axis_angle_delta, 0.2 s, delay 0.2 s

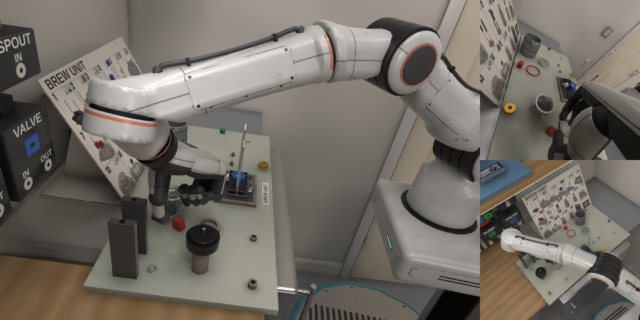R 639 220 910, -1 -1 -100, -42 -91 1, 11, tips 24 43 154, 25 90 157, 8 61 105, -14 57 93, -30 55 84. Base. Camera 497 716 1342, 7 -86 -51, -98 -15 12

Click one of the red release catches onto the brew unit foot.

position: 0.0 0.0 -0.2; rotation: 0.80 -0.46 0.38 0.4; gripper: 1.1; thumb: 0.0 0.0 0.0; index: 0.0 0.0 0.0; middle: 0.0 0.0 0.0; ring: 0.0 -0.1 0.0; little: 0.0 0.0 0.0
base: 0.0 0.0 0.0
